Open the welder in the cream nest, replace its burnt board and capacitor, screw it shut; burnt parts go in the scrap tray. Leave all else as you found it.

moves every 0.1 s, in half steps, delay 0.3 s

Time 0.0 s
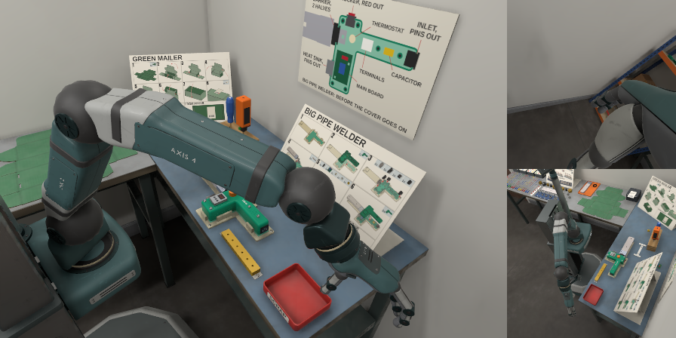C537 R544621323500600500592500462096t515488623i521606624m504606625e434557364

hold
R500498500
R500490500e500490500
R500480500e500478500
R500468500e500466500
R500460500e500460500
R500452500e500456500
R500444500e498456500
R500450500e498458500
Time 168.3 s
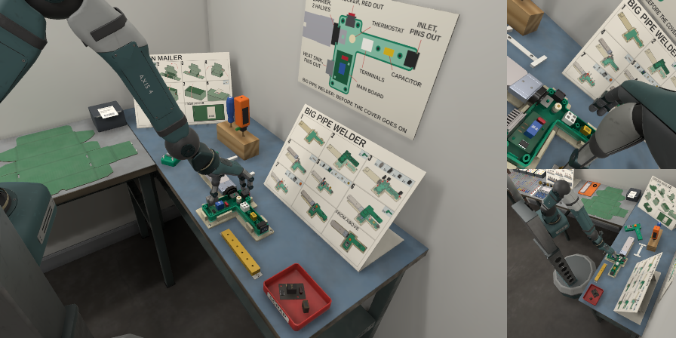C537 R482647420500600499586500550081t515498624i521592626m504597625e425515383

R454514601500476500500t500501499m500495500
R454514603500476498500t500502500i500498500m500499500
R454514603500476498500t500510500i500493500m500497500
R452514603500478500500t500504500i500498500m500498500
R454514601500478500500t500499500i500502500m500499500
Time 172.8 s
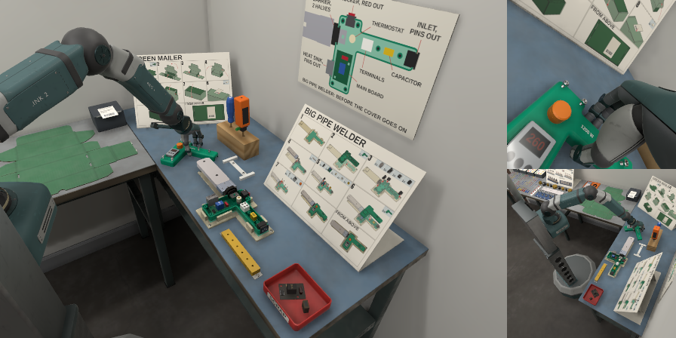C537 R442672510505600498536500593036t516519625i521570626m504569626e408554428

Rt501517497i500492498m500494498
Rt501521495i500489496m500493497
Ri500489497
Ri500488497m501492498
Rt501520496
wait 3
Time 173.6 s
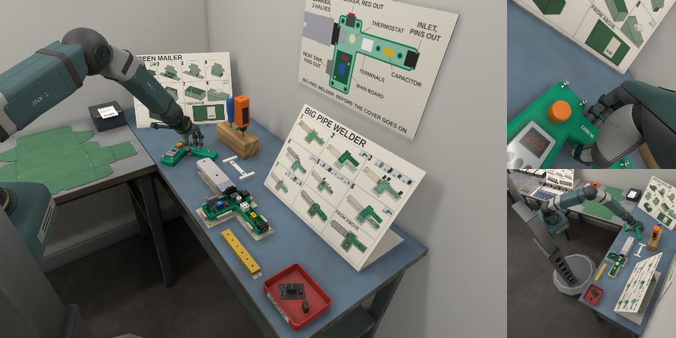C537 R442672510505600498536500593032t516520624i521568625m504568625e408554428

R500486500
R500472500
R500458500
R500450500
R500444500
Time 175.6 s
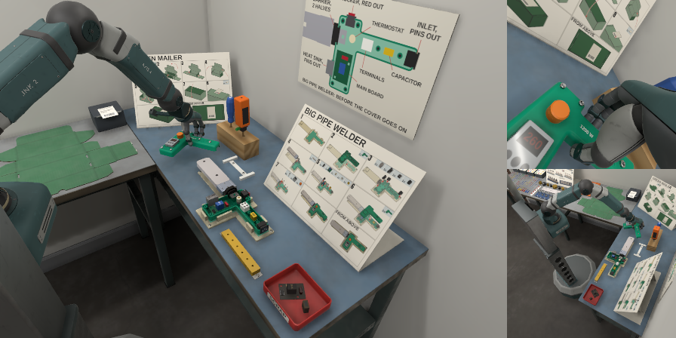C537 R447657503505600498540500592032t516520624i522567625m504567625e408541423

R554496414500518500500
R556496414500518500500
R556494414500518500500
R555496412498518500500
R556496414500518500500
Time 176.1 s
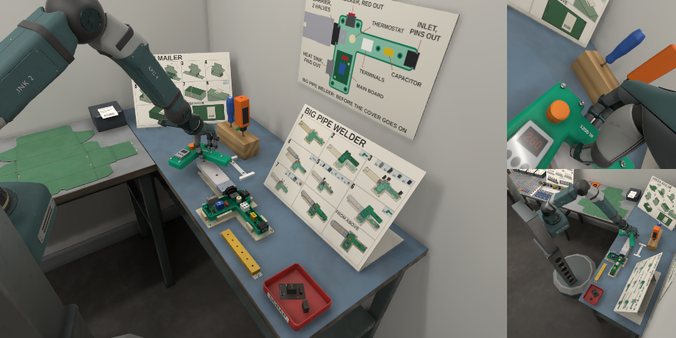C537 R461656481505600498553499585032t516520624i522567625m504567625e415533414

R556496414500518500500
R556494414500518500500
R555494412500520500500
R553496410500520500500
R553496412500520500500
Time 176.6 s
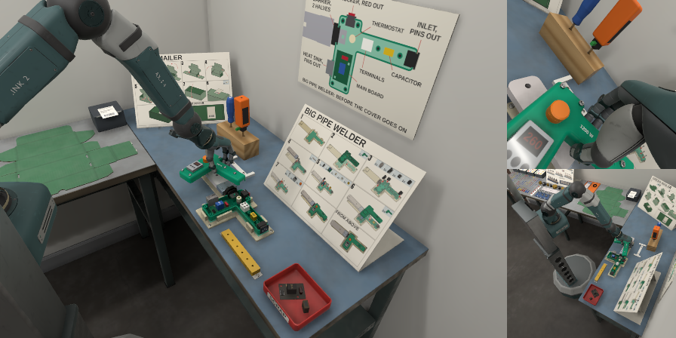C537 R475655459505600498566498575032t516520624i522567625m504567625e422528404

R554496414500520500500
R554498416500520500500
R543504429500516500500
R531510447498512500500
R519520468
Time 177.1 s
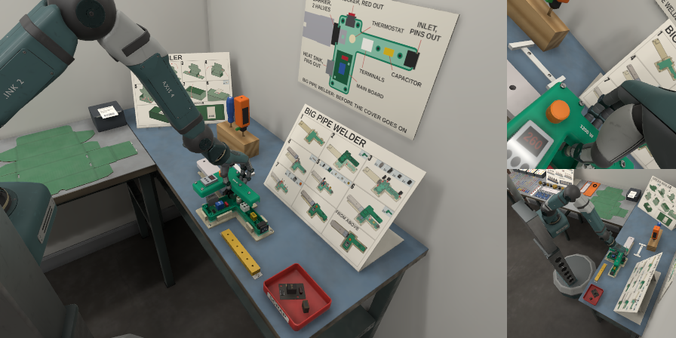C537 R488654437504600498579498562032t516520624i522567625m504567625e429526394

R511524485
R504518496
R500506498
hold
hold
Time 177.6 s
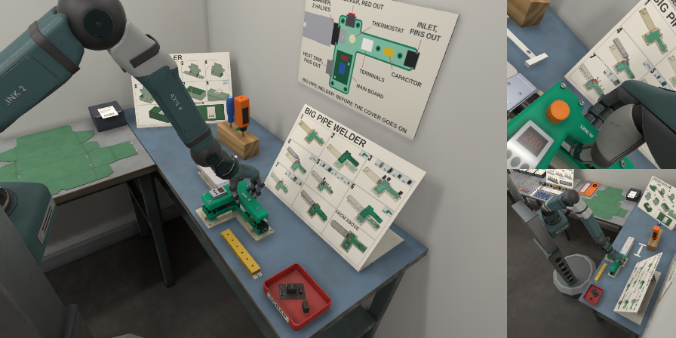C537 R494658428504600497583499556032t516520624i522567625m504567625e434528389

hold
R500490500
R500482500
R498472500502502500500
R498468500
R500476500500500500500
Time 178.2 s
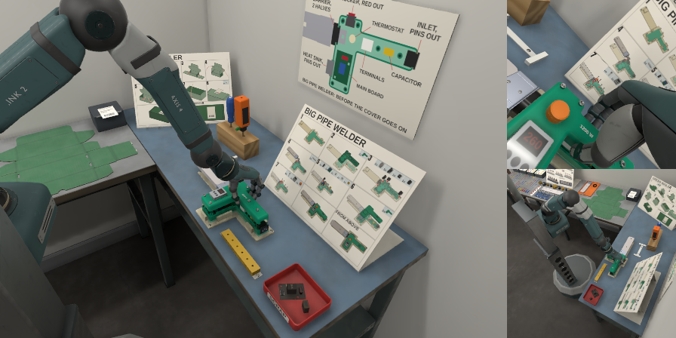C537 R494658428504600497583498556032t516520624i522567625m504567625e434528389

hold
hold
R500500502
hold
hold
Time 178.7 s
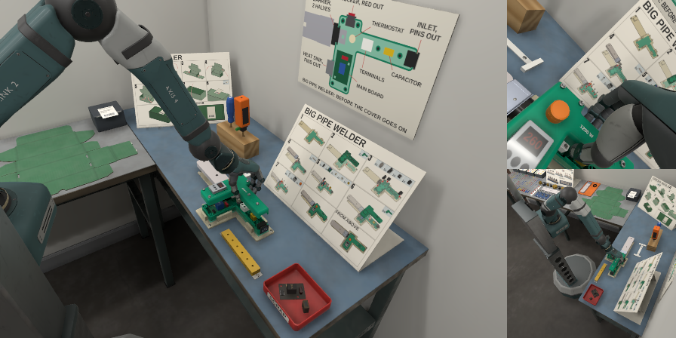C537 R494653427504600497583498555032t516520624i522567625m504567625e432524388

hold
B500500496
B498500485
B497500468
R502498498 B495500451
B494500439
B493500432
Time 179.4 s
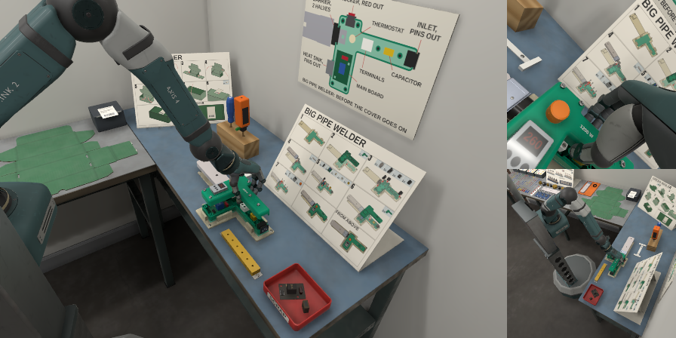C537 R496653426504600497584498554032t516520624i522567625m504567625e433524387

R500498498 B493500429
B493500431
B494500438
R498500502 B495500449
B496500463
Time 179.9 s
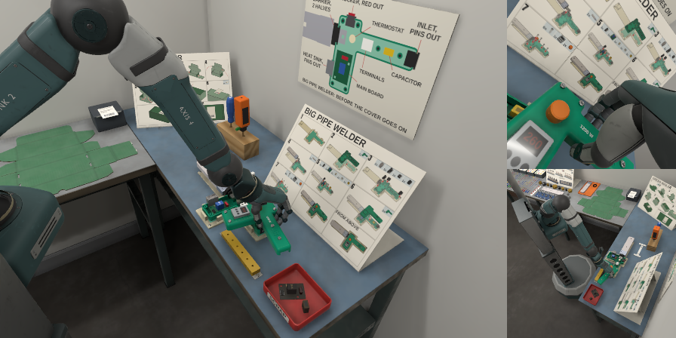C537 R512653394504600496594498535032t516520624i522567625m504567625e442524370

B498500480
hold
R498498504
hold
hold
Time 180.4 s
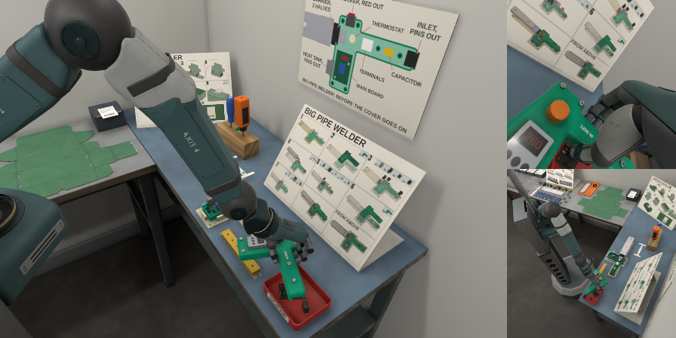C537 R520653369503600496598498519032t516520624i522567625m504567625e447524357

R498498504
R489500527500494500500
R477500553500490500500
R467500574500486500500
R462500586502484500500
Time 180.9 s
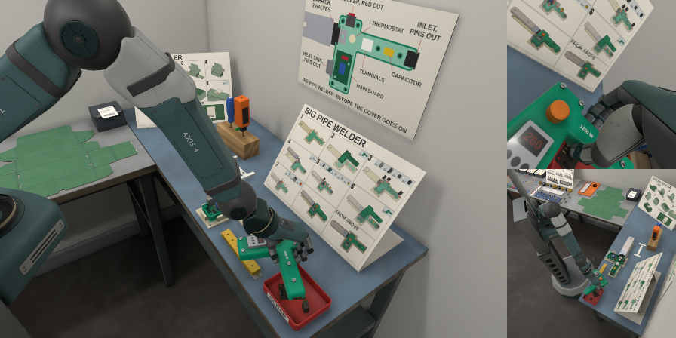C537 R520652370503600496598498519032t516520624i522567625m504567625e447524357

R461502590502482502500t500520495i499487496m500493498
R461502590500482502500
R461500592500480500500
R461500592502480500500
R459500593502482502500
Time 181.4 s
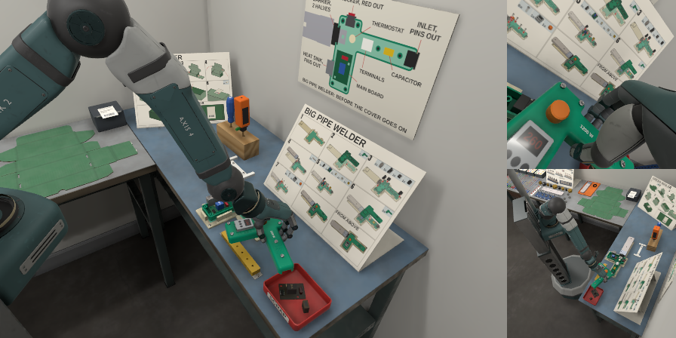C537 R512653388503600497595498532032t516520624i521567625m504567625e444523366

R459502593502482502500
R459500593502482500500
R461502588502482500500
R469508571500486500500
R477516551500490502500
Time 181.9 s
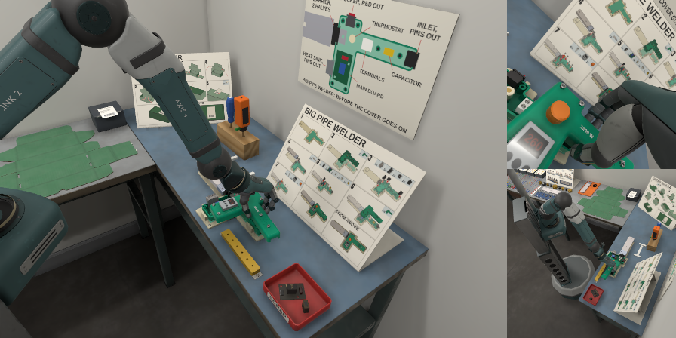C537 R502653411503600498588498547032t516520624i521567625m504567626e440523377

R487522529
R493524515502498500500
R497516506
hold
hold
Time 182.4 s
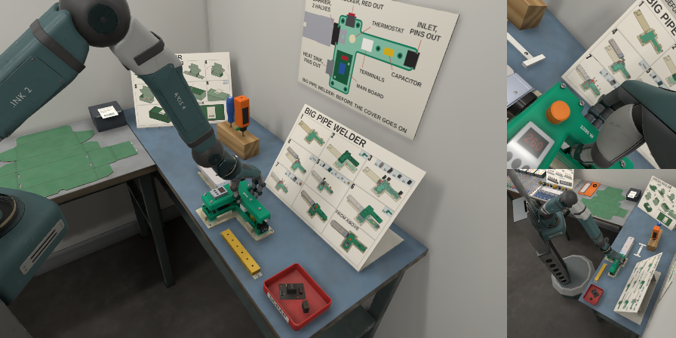C537 R495656426503600499582498557032t516520624i521567625m504567626e438526386

hold
hold
R496502502500500502500
R494504503500502504500
R496504502
R500504500
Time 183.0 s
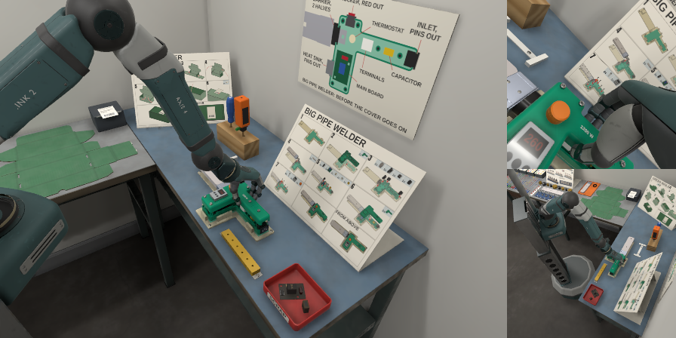C537 R495659427504600499582497557032t516520624i521567625m504567626e438528387

R500502500
hold
hold
hold
R500498500
hold
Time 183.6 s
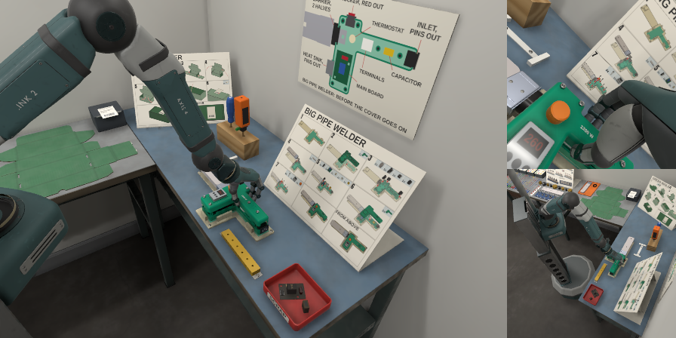C537 R494660428502600500583498556032t516520624i521567625m504567626e439528387

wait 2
R500502500
R500504500
R500504500
R500502500
R500502500
R500502500
hold
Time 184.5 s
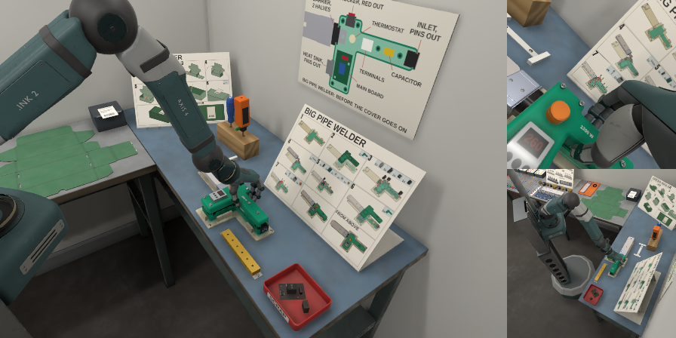C537 R494660427502600500583498556032t516520624i521567625m504567626e439529387

hold
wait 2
R500502502
R500504502
R500504500
hold
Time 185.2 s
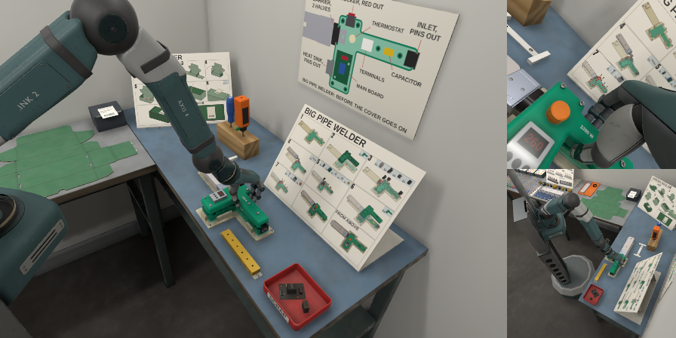C537 R494661427502600500583498556032t516520624i521567625m504567626e439529387

R498502500
hold
hold
R500502500
hold
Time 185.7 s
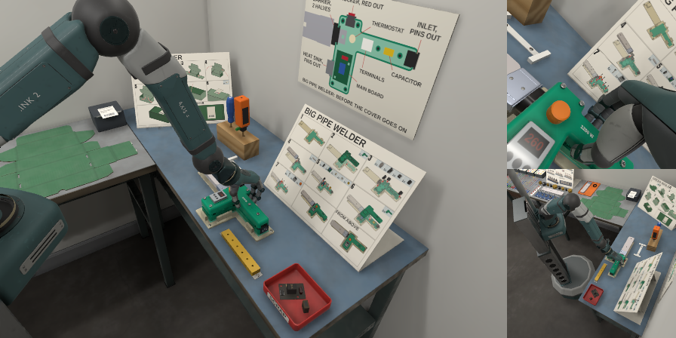C537 R494662428502600500583498556032t516520624i521567625m504567626e440530388

hold
hold
R498502498
hold
R498502500
R498500504
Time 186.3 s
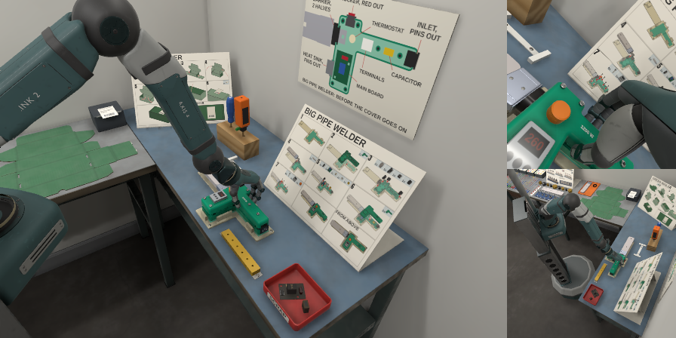C537 R494662428502600499583499556032t516520624i521567625m504567626e440530388

R500498504
hold
R502498500
R502498500
hold
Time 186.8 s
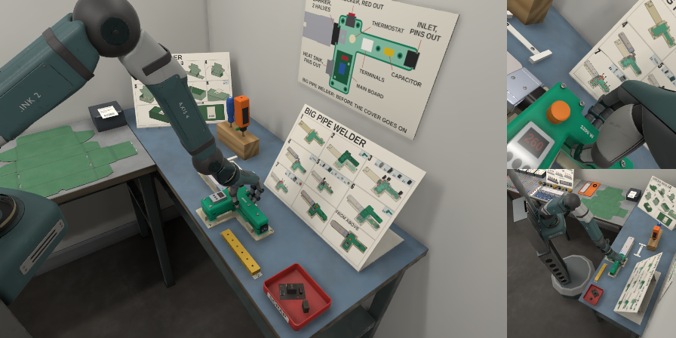C537 R494662428502600500583499556032t516520624i521567625m504567626e440530388

R500498498
hold
hold
R498500502
hold
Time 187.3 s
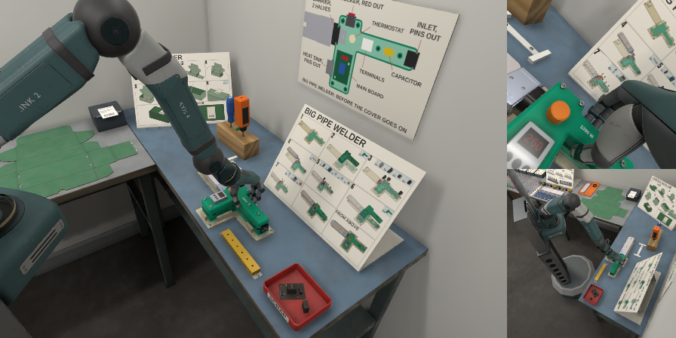C537 R494662427502600499583498556032t516520624i521567625m504567626e440530388

hold
hold
hold
R502500500
hold
R498500502
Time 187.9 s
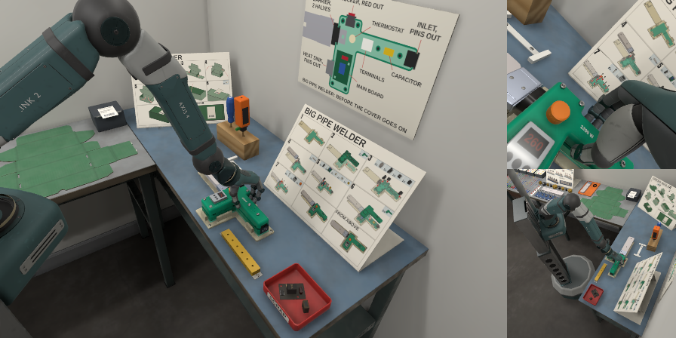C537 R494662428502600500583498556032t516520624i521567625m504567626e440530388

R498500502498498502500
R498500500
hold
R500500498
hold
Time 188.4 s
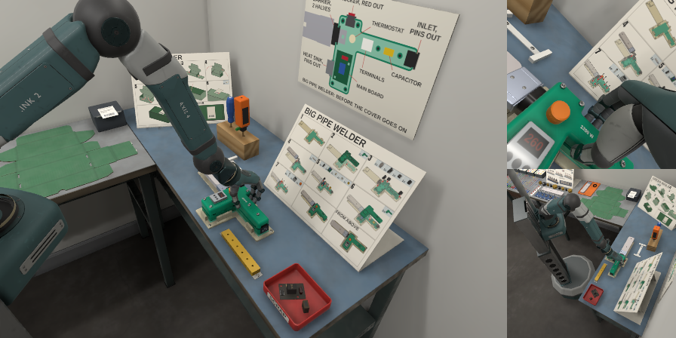C537 R494662428502600499582500557032t516520624i521567625m504567626e440531388

R502500500500500502500
R500500502
Rt502520495
hold
hold
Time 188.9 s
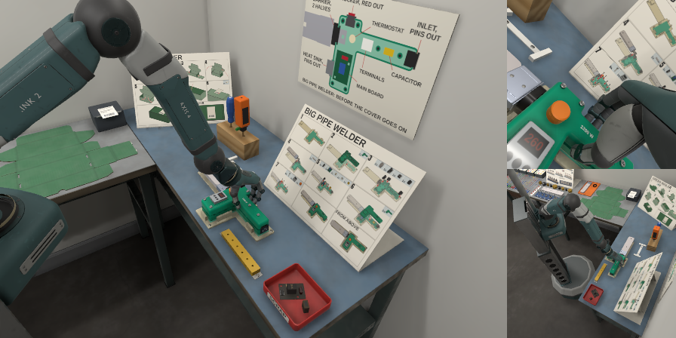C537 R495663427501600498582500557032t516520624i521567625m504567626e440531388

hold
hold
hold
hold
hold
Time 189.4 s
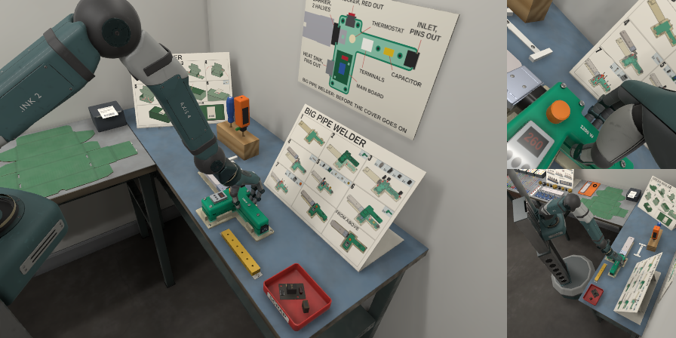C537 R494663428501600498582500557032t516520624i521567625m504567626e440531388

hold
hold
hold
hold
hold
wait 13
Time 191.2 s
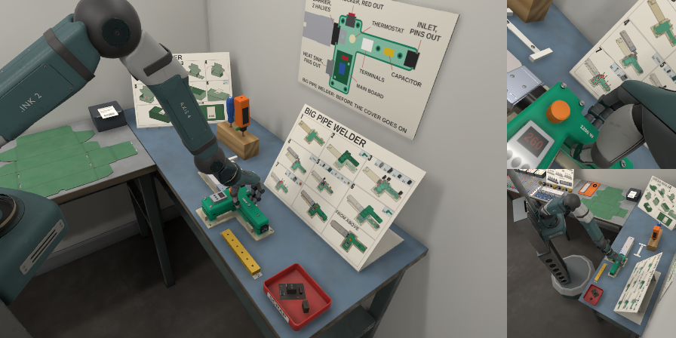C537 R494663428501600498582500557032t516520624i521567625m504567626e440531388

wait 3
R500500500
R500502502498498500500
hold
R498502500
R498502500
R498502500
R500504500
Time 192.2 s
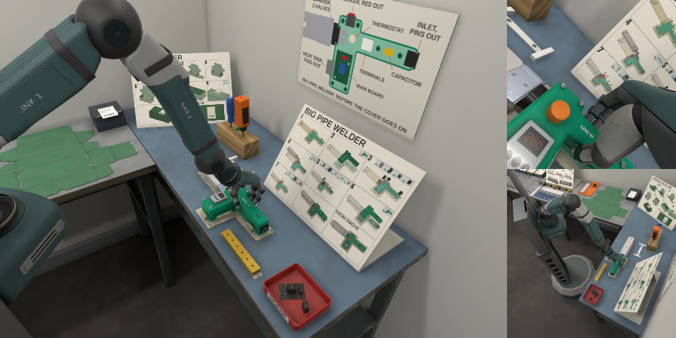C537 R494663428501600497582501558032t516520624i521567625m504567626e440531388

R500504500
R500504500t500520496
hold
hold
hold
